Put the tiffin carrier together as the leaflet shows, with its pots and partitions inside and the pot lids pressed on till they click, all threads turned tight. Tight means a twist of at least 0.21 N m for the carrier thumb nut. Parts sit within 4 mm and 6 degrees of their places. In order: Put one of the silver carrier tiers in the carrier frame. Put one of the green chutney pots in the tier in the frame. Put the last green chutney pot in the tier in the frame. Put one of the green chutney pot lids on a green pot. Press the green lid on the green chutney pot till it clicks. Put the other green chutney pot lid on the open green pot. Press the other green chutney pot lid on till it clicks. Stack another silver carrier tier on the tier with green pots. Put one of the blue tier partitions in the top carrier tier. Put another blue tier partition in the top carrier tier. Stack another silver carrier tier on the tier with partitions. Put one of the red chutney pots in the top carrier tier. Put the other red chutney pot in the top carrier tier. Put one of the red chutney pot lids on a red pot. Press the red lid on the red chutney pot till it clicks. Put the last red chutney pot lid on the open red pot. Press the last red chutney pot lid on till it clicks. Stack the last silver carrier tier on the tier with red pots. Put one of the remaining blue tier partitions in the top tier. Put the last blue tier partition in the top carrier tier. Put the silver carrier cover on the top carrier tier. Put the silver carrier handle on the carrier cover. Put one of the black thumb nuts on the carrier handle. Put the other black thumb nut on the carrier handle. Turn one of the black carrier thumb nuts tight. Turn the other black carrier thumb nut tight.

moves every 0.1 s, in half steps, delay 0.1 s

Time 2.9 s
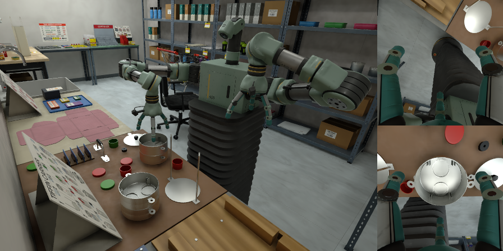C526 R461623487500600500484500599142t500418647i571541647m429541647e423562546 L559578440500600500402500481142t500582647i571459647m429459647e614541404

hold
hold
L501496504
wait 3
R500526502
R499554504
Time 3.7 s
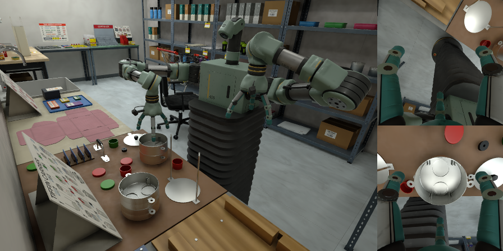C526 R461622487500600500484500599142t500418647i571541647m429541647e422563546 L559577440500600500402500481142t500582647i571459647m429459647e614541404

R499572504500502500500
R499566504
R501542504
hold
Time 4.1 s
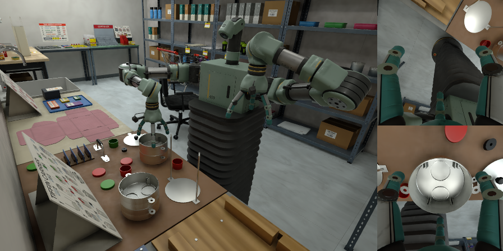C526 R461633488500600500485500599142t500418647i571541647m429541647e422570546 L559577440500600500402500481142t500582647i571459647m429459647e614541404

R502504502
hold
hold
hold
Rt500508500i493496500m507496500
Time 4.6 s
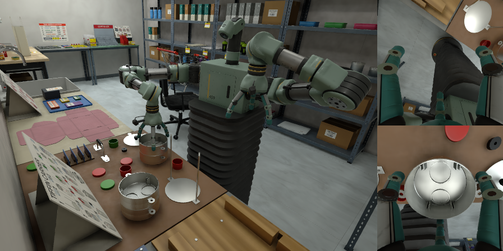C526 R461635488500600500485500599142t500420647i569540647m431540647e422570546 L559577440500600500402500481142t500582647i571459647m429459647e614541404

Rt500512500i490494500m510494500
Rt500511500i490494500m510494500
Rt500503501i497499501m503499501
Rt500506504i488493505m512493505
Rt500513504i479488506m521488506
R502484502t500515504i477486505m523486505
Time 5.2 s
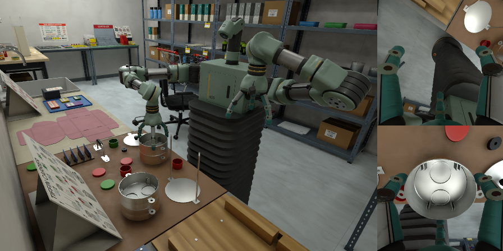C526 R461635488500600500485500599136t500424648i566538647m434538647e422570546 L559577440500600500402500481142t500582647i571459647m429459647e614541404

R504464501i477488504m522488504
R520436491
R547414478
R578408463500498500500i478488504
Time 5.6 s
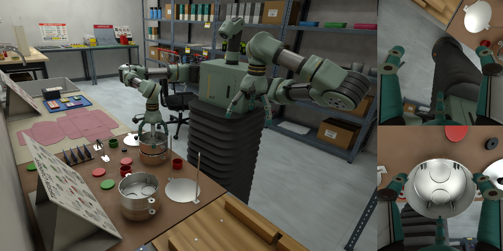C526 R462629487500600500485500599134t500425648i565537647m435537647e423566543 L559577440500600500402500481142t500582647i571459647m429459647e614541404

R602416451
R616428443500498500500
R622440441
R623444439
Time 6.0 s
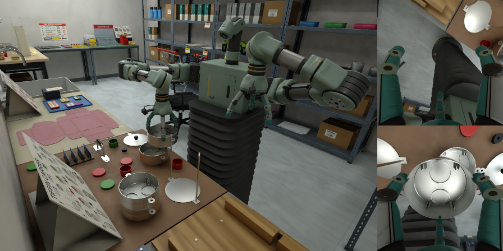C526 R478616479500600500484500599134t500425648i565537647m435537648e430558525 L559577440500600500402500481142t500582647i571459647m429459647e614541404

R621446434
R613444427
R603444415498498500500
R587446400
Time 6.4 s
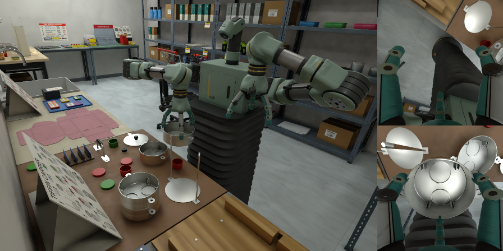C526 R497608467499600500484499599134t500425648i565537647m435537647e443552506 L559577440500600500402500481142t500582647i571459647m429459647e614541404

R573446389
R553450384
R539454385e586470438
R522464409498498500500
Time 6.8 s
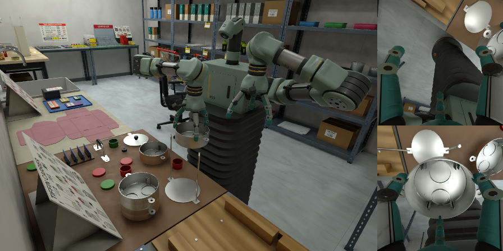C526 R509600449500600500483499599134t500425648i565537647m435537648e458545493 L559577440500600500402500481142t500582647i571459647m429459647e614541404

R512478445
hold
hold
hold
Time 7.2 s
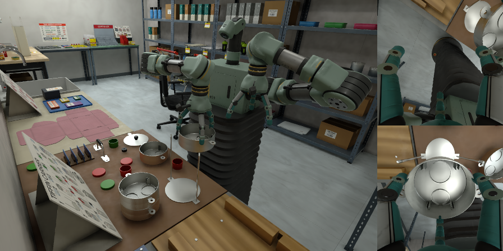C526 R511596439500600500482500598134t500425648i565537647m435537648e463544490 L559577440500600500402500481142t500582647i571459647m429459647e613541404

R499496504
R498496500
R482498487
R463498471500502500500
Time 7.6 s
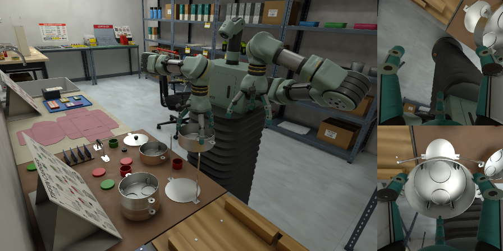C526 R511596439500600500482500598134t500425648i565537647m435537648e463544490 L559577440500600500402500481142t500582647i571459647m429459647e614541404

R448502462
R444502462
R453506467
R462508475498502500500
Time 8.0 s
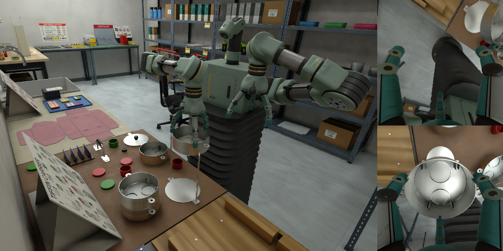C526 R503597433500600500483500598134t500425648i565537647m435537648e463544490 L559577440500600500402500481142t500582647i571459647m429459647e613541404

R478512484
R489516494
R498520502i477488504m523489504
R499520504
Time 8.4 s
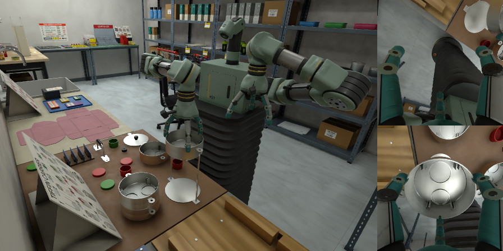C526 R499600429500600500483501599134t500425648i565537647m435537648e462546490 L559577440500600500402500481142t500582647i571459647m429459647e614541404

hold
R499506504
hold
hold
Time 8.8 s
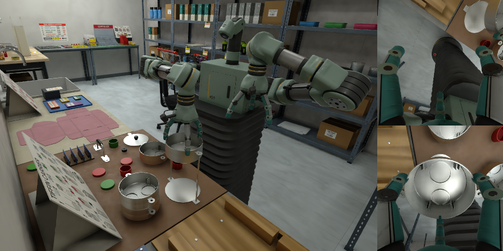C526 R499602429500600499483501599134t500425648i565537647m435537648e462547490 L559577440500600500402500481142t500582647i571459647m429459647e614541404

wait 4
R499494506
hold
hold
R501496504
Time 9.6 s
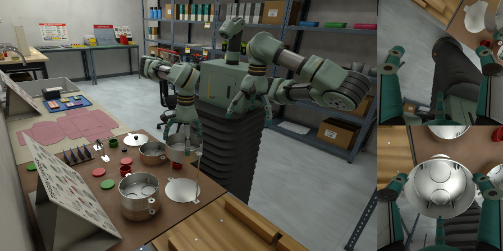C526 R499602430500600499483501599134t500425648i565537647m435537648e461547490 L559577440500600500402500481142t500582647i571459647m429459647e614541404

hold
hold
R502530502
R499564504
R499602504
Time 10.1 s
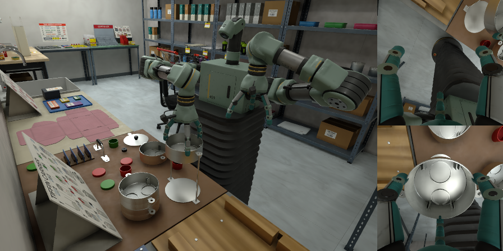C526 R499606430500600499483501599134t500425648i565537647m435537648e461550489 L559577440500600500402500481142t500582647i571459647m429459647e614541404

R499618504
R499628504e496596491
R501628504e499596492
R501626504e505598493
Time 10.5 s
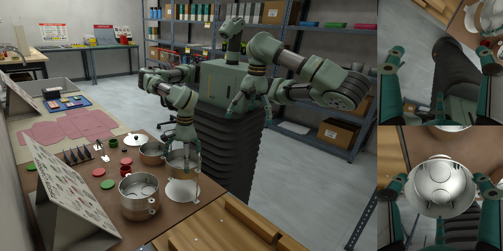C526 R499627430500600500484500599134t500425648i565537647m435537648e460564488 L559577440500600500402500481142t500582647i571459647m429459647e614541404

R501618504
R501596504
R502572502
R502540502
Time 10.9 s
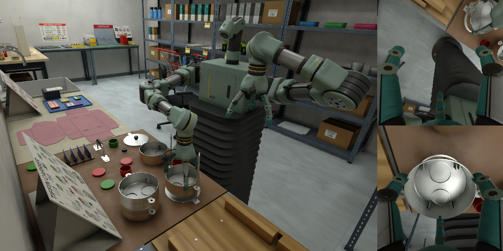C526 R499644430500600500483500599134t500425648i565537647m435537648e460576488 L559577440500600500402500481142t500582647i571459647m429459647e614541404

hold
hold
R499498504
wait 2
Rt500507502i488494503m511494503
R499496504t500501500i500500501m500500501
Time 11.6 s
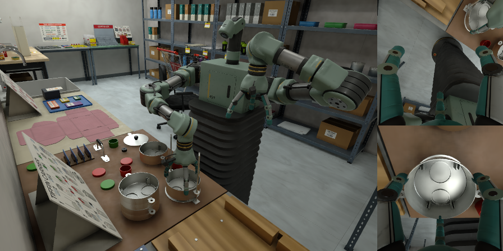C526 R500646430500600499483501599138t500423648i567539647m433538647e461578488 L559577440500600500402500481142t500582647i571459647m429459647e614541404

Rt500499500i501501500m499501500
R499494504t500497500i502501500m498501500
R500484502m499501500
R500470502
R500456502
R501450504t500499500i501501500m499501500
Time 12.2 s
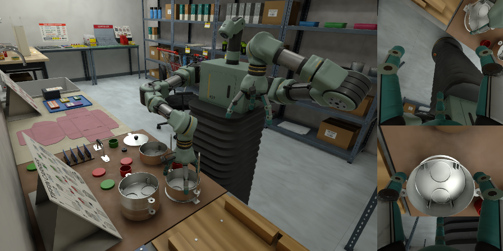C526 R499643429500600499483501599142t500421648i568539647m432539647e460575488 L559577440500600500402500481142t500582647i571459647m429459647e614541404

R501460504
Rt500499499
Rt500499499i501501500
Rm499500499
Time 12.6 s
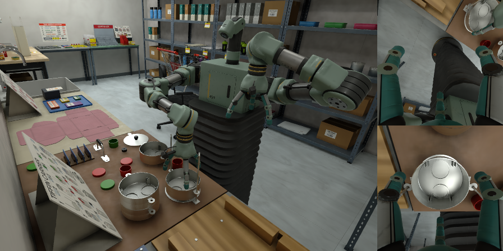C526 R500638430500600499483501599142t500419647i570540647m431540647e460572488 L559577440500600500402500481142t500582647i571459647m429459647e614541404

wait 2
R499462504t500508500i493496500m507496500
R499426504t500512500i490494500m511494500
R497386506t500511500i491495499m511494500
R494372509t500508500i492495499m510495500
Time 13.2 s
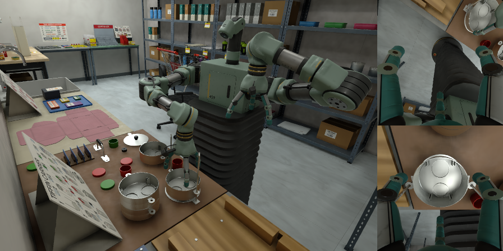C526 R499632430500600499483501599127t500429647i562536647m438535647e459566488 L559577440500600500402500481142t500582647i571459647m429459647e614541404

R477372526t500505500i491495500m510494500
R458386543t500505500i490494500m510494500
R431424567502508500500t500505500i490494500m510494500e436458560
R414464584502516500500t500507500i490495500m510494500
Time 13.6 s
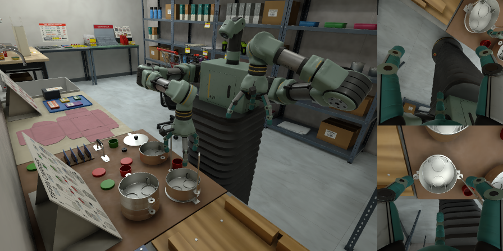C526 R495612433500600499484501599105t500436647i552530647m450529647e454553494 L559577440500600500402500481142t500582647i571459647m429459647e614541404

R404502595502524500500t500508500i490494500m510494500
R402522596500528500500t500508500i490494500m510494500
R402532596500530500500t500508500i490494500m510494500
R404536597500532500500t500509500i490494500m511494500
